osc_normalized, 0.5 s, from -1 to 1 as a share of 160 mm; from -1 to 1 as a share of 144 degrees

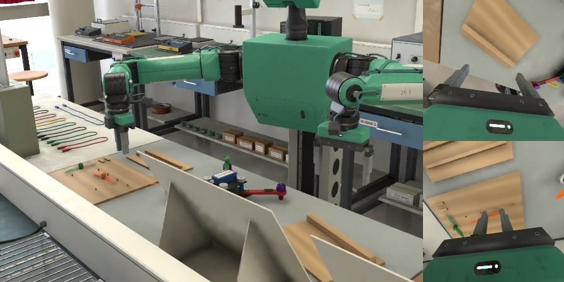R 580 -337 110, -1 1 -100, 32 95 0, 28. L 564 383 171, 0 0 -100, -3 -100 0, 110. Base. Camera 1688 824 680, -76 -56 -33, -58 81 -4

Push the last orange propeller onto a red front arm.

[0.224, -0.331, -0.257, 0.000, -0.003, 0.053, 0.49, 0.000, -0.002, 0.001, 0.000, 0.000, 0.000, -1.00, 0.000, 0.000, 0.000]
